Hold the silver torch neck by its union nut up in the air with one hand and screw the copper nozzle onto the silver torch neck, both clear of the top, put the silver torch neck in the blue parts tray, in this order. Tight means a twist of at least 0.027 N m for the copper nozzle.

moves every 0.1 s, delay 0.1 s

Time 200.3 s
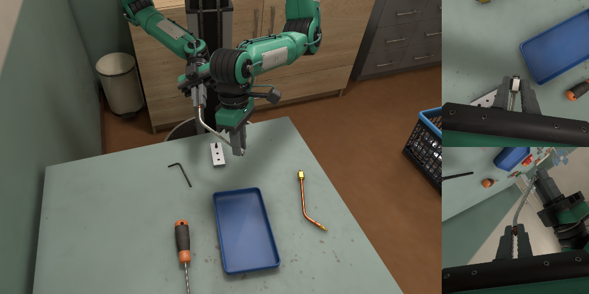C546 R486634413508510401583445501007e424625540 L511647386511597478454485412018e558617472

R500500501504505449500
R500499501503504456500
R500499501502503467509
R500499501501501487500
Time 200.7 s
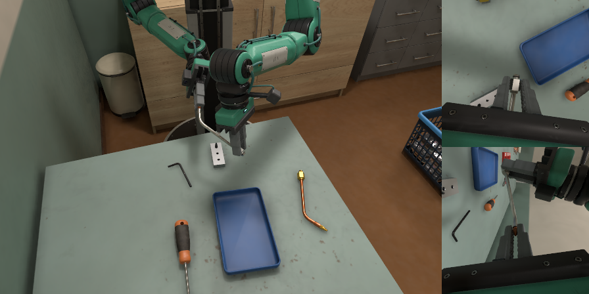C546 R486634413509510401523403492007e426625541 L511647386511597478454485412018e558617472

R500500501499499507500
R500500501498497529500
R500499501497496545500
R500499501496495552500
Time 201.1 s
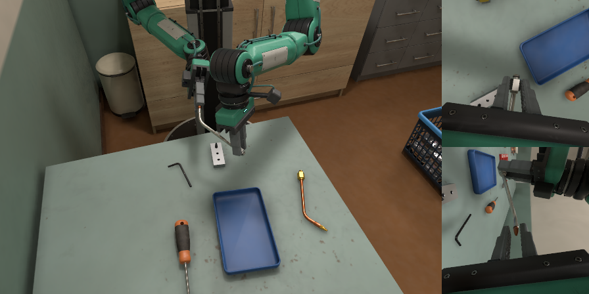C546 R486634413509510401530405493016e426625541 L511647386510597478454485412018e558617472

R500499501495494553500
R500499501496494553500
R500499501496495553500
R500499501495495553500e494502493
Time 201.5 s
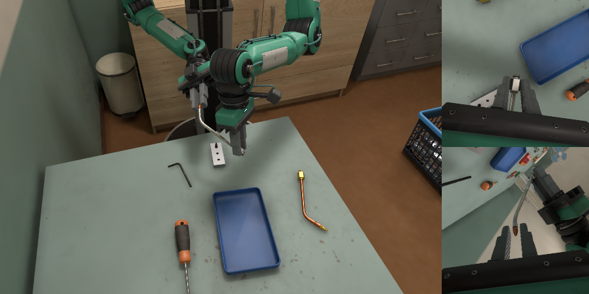C546 R486634413509511401589455503016e424625540 L511647386510597478454485412018e558617472

R500499501496495553500
R500499501496495553500
R500499501496495552500
R500500501496495553500
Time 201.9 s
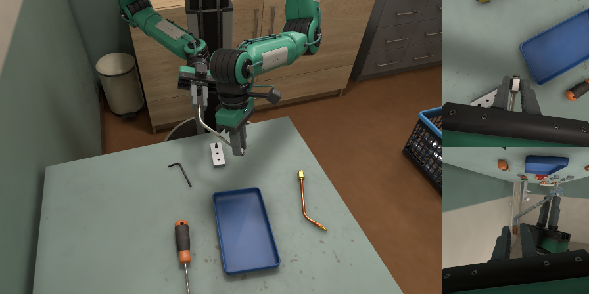C546 R486634413508510401589544512016e422626538 L511647386511597478454485412018e558617472

R500499501496494553500e492502492
R500499501496494553500
R500499501496495553500
R500499501496495553500
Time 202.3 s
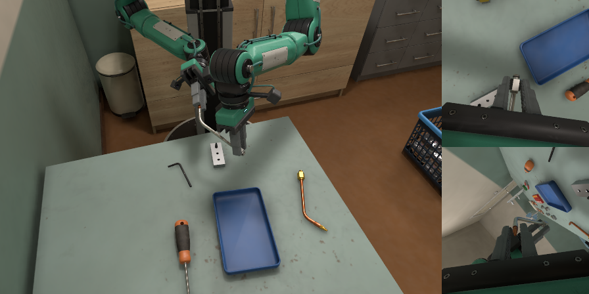C546 R486634413509510401538591513016e419626536 L511647386511597478454485412018e558617472

R500499501495495553500
R500499501495494553500
R500499501496494553500
R500499501496495553500e492501490
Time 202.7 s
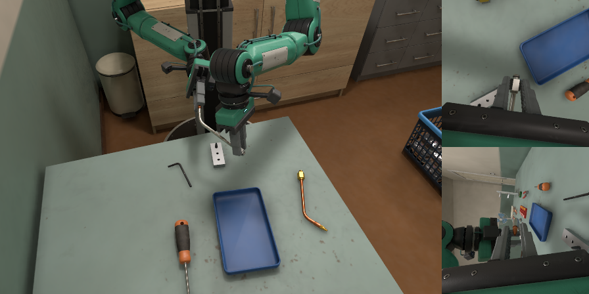C546 R486634413509510401460591506016e416627533 L511647386510597478454485412018e558617472

R500499501496495553500
R501499501496495552500
R500499500496495553500
R500499501496494553500
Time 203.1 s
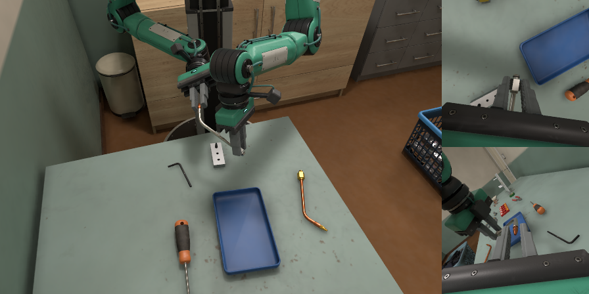C546 R486634413508510401406534496016e413627530 L511647386511597478454485412018e558617472

R500499501496494551500
R500499501496495544500
R500500501497497534500
R501499501498498518500
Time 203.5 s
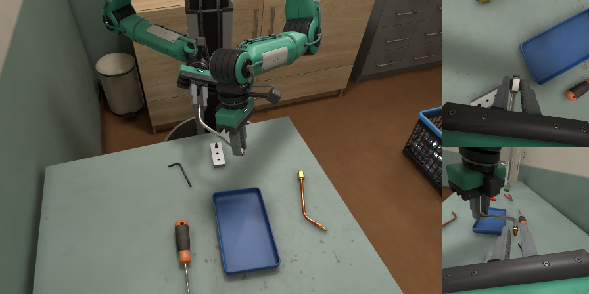C546 R486634413509510401409460488016e409627526 L511647386511597478454485412018e558617472

R501499501499499506500
R500499501500500501500
hold
hold
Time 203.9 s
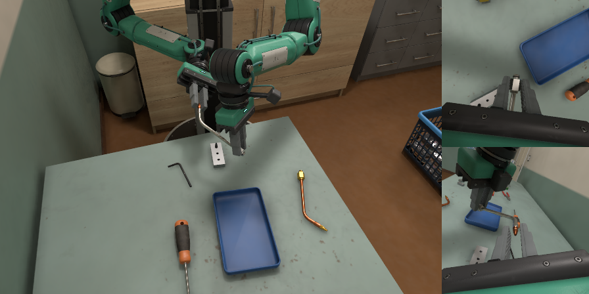C546 R486634413509510401417445487016e409627525 L511647386511597478454485412018e558617472

R500499501500501494490
R500499501501501486500
R500499502502503470500
R500499502504505454500
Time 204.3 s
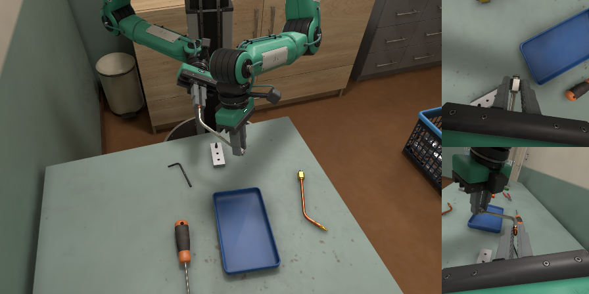C546 R486634413509510401409459488007e409627526 L511647386511597478454485412018e558617472

R501500502504505448497
R501499501504505447504
R500499501504505448500
R500499501504505447500
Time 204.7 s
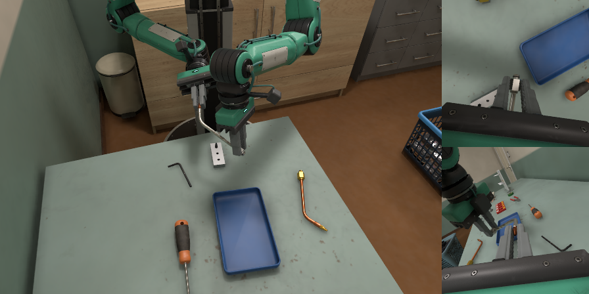C546 R486634413509510401407536495007e413627530 L511647386510597478454485412018e559617472

R500500501504506447500
R501500501504506447500
R501499501504505447500
R500499501504505448500
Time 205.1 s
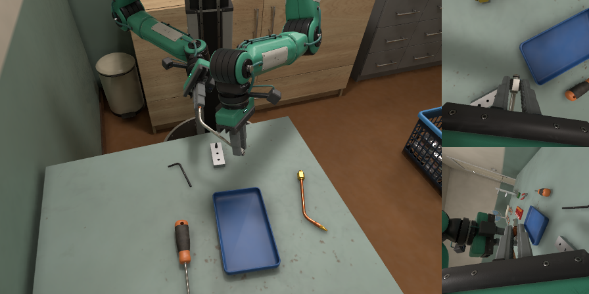C546 R486634413508510401462592506007e416627533 L512647386511597478454485412018e559617472

R500499501504505447500
R500499501504505447500
R500500501504505447500
R501500501504505447500
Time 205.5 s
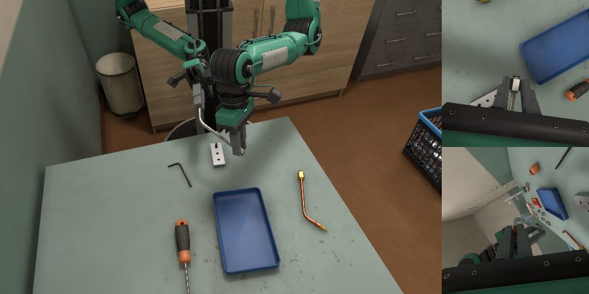C546 R486634413508510401541590512007e419626536 L511647386510597478454485412018e559617472

R501499501504505447500
R500499501504505448500
R500499501504505447500
R500500501504505447500
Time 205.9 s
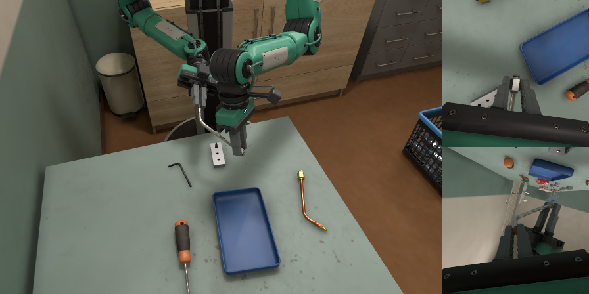C546 R486634413508510401594532511007e422626538 L511647386510597478454485412018e559617472

R500499501504505447500
R500499501504505447500
R501499501504505447500
R500500501504505448500
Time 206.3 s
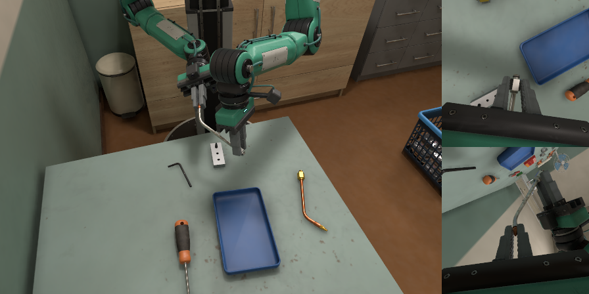C546 R486634413508510401588453503007e424625540 L511647386510597478454485412018e558617472

R500500501504505448500
R500499501504505449500
R500499501503504456500
R500499501502503467510
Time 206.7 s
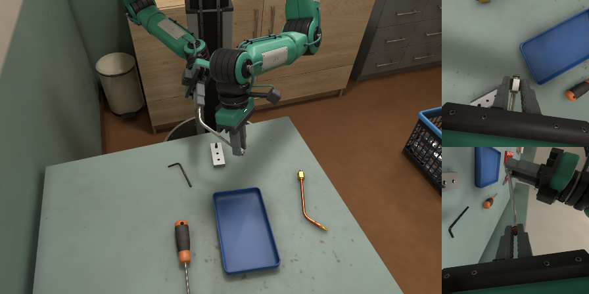C546 R486634413508510401530405493007e426625541 L511647386511597478454485412018e558617472

R500500502501501487509
R500499502500499508500
R500499501498497529500
R500499501496496545500
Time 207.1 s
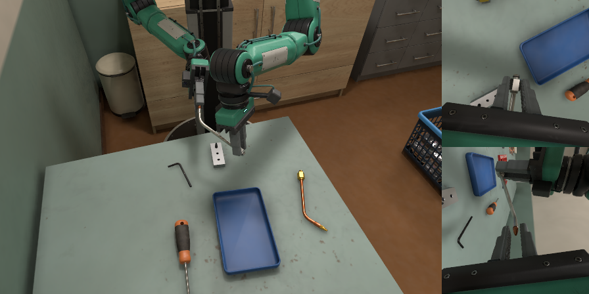C546 R486634413509511401522403491016e426625542 L511647386510597478454485412018e558617472

R500499501495495552500
R500499501496494553500
R500499501496495553500
R500499501496495553500
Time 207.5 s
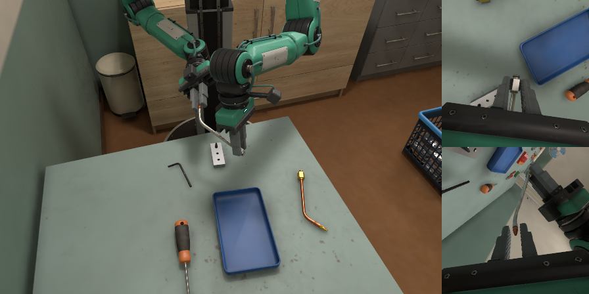C546 R486634413509510401585447502016e424625540 L511647386510597478454485412018e558617472

R500499500496495553500
R500499500496495552500
R500500501496494553500e493502493
R500500502496494553500
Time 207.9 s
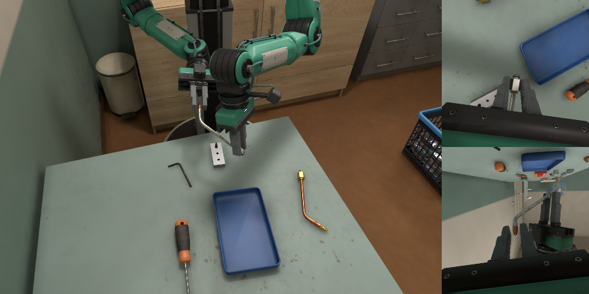C546 R486634413508510401596524511016e423626539 L511647386510597478454485412018e558617472

R500499501496495553500
R500499501496495553500
R500499501496495553500
R500499501495495553500
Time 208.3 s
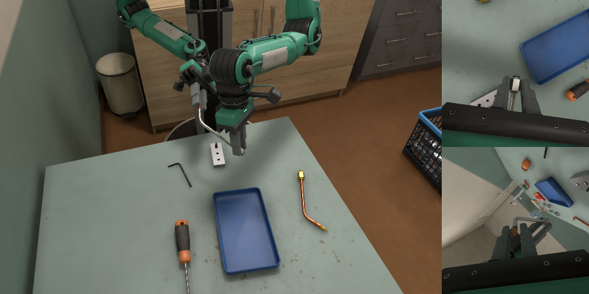C546 R486634413508511401547587513016e420626537 L511647386511597478454485412018e558617472

R501499501496494552500e492501491
R500499501496494552500
R499499501496495553500
R500499501496495554500
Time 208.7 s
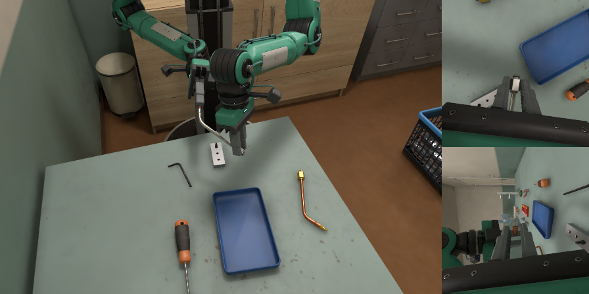C546 R486634413509510401469595507016e417626534 L511647386510597478454485412018e558617472

R501499501495495553500
R500499501495494552500
R500499501496494552500
R500499501496495553500e492501489
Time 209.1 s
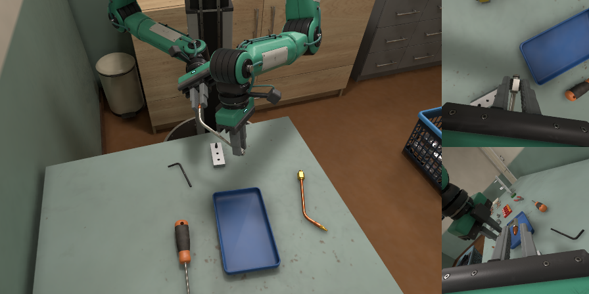C546 R486634413509510401410544496016e414627531 L511647386510597478454485412018e558617472

R500499500496495553500
R500499500496495551500
R500499501496496544500
R500499501497497534500
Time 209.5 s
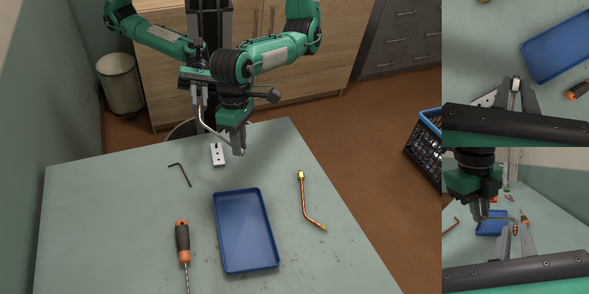C546 R486634413508510401409460488016e410627526 L511647386511597478454485412018e558617472

R501499501499498519500
hold
hold
hold
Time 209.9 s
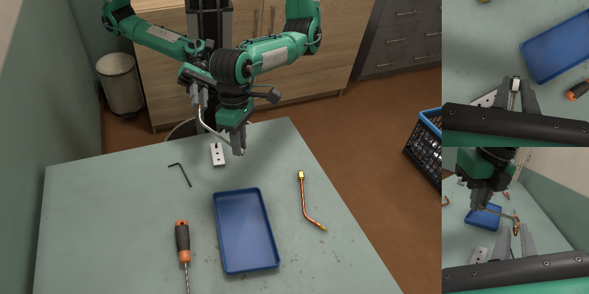C546 R487634413508510401417445487016e409627525 L511647386511597478454485412018e558617472

R500500502500500494490
R499500502501501486500
R499500501502503470500
R500499501503505455500
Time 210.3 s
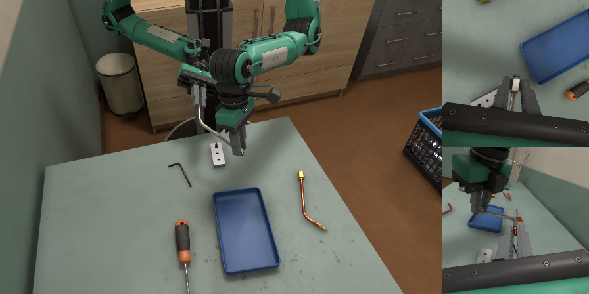C546 R486634413509510401409460488008e409627526 L511647386511597478455485412018e558617472

R501499502504505449497
R501499502504505448500
R500499501504505447500
R500499501504505447500
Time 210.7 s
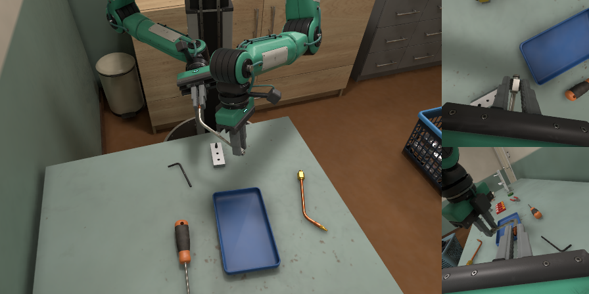C546 R486634413509510401407536496007e413627529 L511647386510597478454485412018e559617472

R500499501504506447500
R501499501504506447500
R501499501504505447500
R500500501504505447500
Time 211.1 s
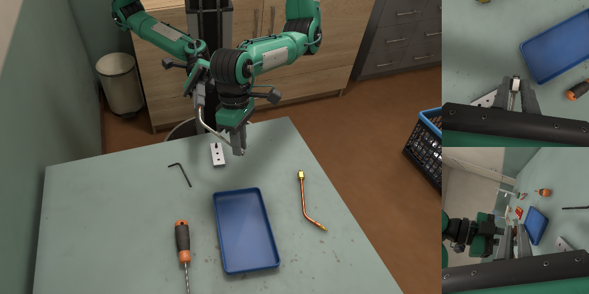C546 R486634413508510401462592506007e416627533 L512647386510597478454485412018e559617472

R500499501504505447500
R500499501504505447500
R500499501504505447500
R501500501504505447500
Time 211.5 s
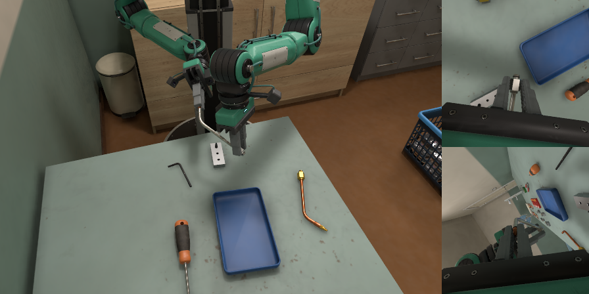C546 R486634413508510401540591513007e419626536 L511647386510597478454485412018e559617472

R501500501504505447500
R500499501504505447500
R500499501504505447500
R500499501504505447500
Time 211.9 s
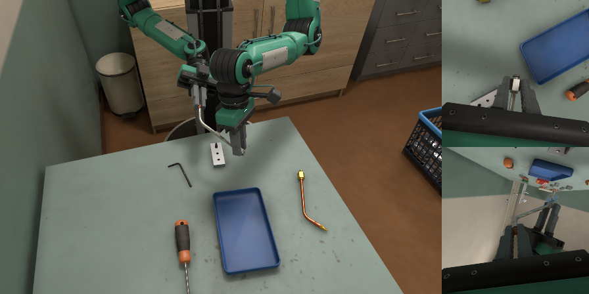C546 R486634413508510401594532511007e422626538 L511647386510597478454485412018e559617472

R500500501505505446500
R500499502505505447500
R500499502504506447500
R500499501504506447500
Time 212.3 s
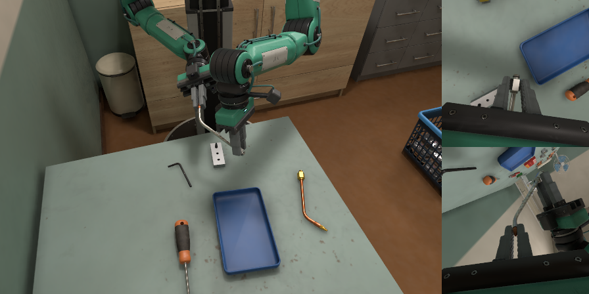C546 R486634413509511401589454503007e424625540 L511647386510597478454485412018e558617472

R500500501504505447500
R500499501504505448500
R500499501503505456500
R500499501502503468509
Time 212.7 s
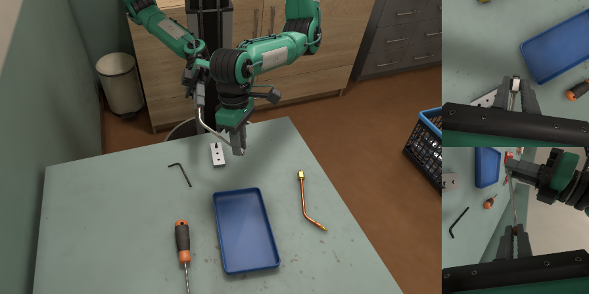C546 R486634412509511401530405492007e426625541 L511647386510597478455485412018e558617472

R500500502501501487500
R499500502499499507500
R500499501497497529500
R500499501496496546500
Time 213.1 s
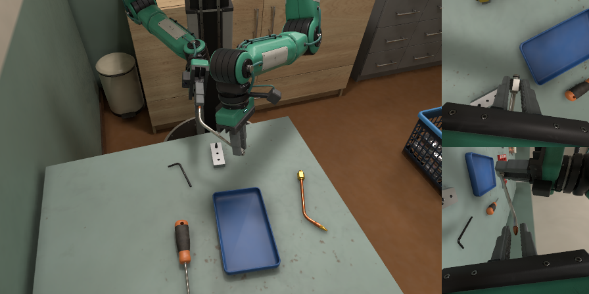C546 R486634413509510401522403492016e426625542 L511647386511597478454485412018e558617472

R500499501496495552500e496502495
R500499501496495552500
R500499501496495553500
R500499501496495553500
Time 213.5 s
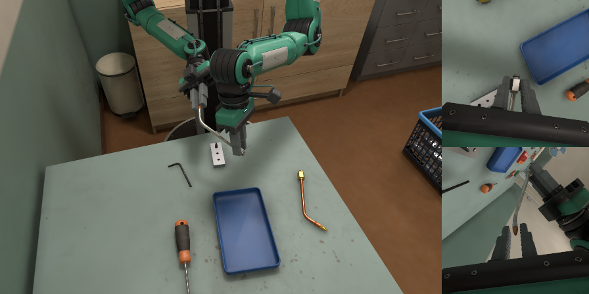C546 R486634413508510401584446502016e425625540 L511647386511597478454485412018e558617472

R500499501496494553500
R500499500496494553500e494501493
R500499500496495553500
R500500501496495553500
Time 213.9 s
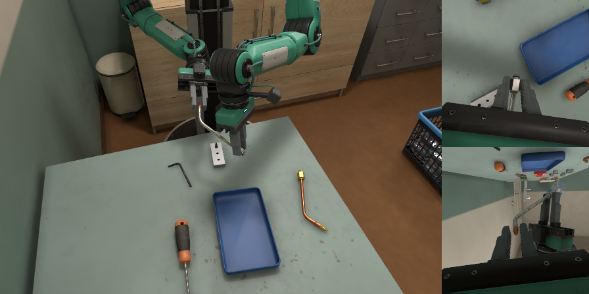C546 R486634412509510401596525511016e423626539 L511647386510597478454485412018e558617472

R500500502496495553500
R500499501496495553500e493502493
R500499501496495553500
R500499501496495552500
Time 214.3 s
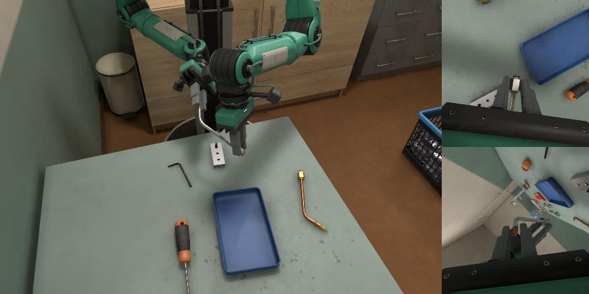C546 R486634413508510401548587513016e420626536 L511647386510597478454485412018e558617472

R501499501496494553500
R500499501496494553500
R500499501495495552500
R500499501495495552500
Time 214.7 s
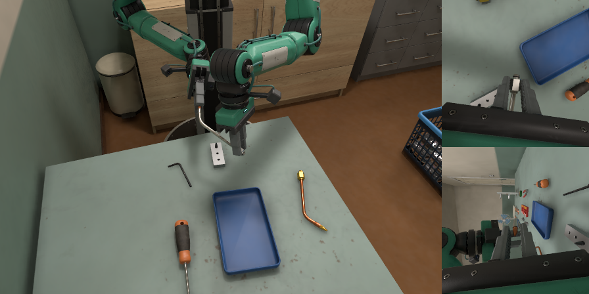C546 R486634413508510401469595507016e417626534 L511647386510597478454485412018e558617472

R500499501496495552500e492502490
R500499501496495553500
R500499501496494553500
R500499501496494554500
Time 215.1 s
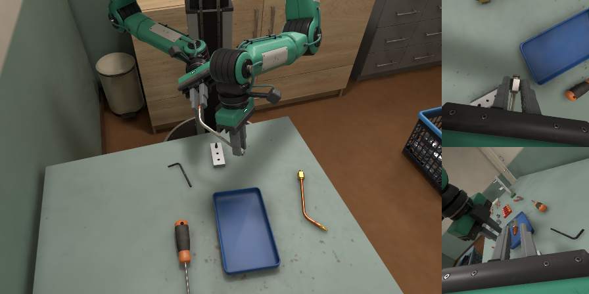C546 R486634413509510401410544497016e414627530 L511647386511597478454485412018e558617472

R500499500496495553500
R501499501496495551500
R501499501496495544500
R500499501497496534500
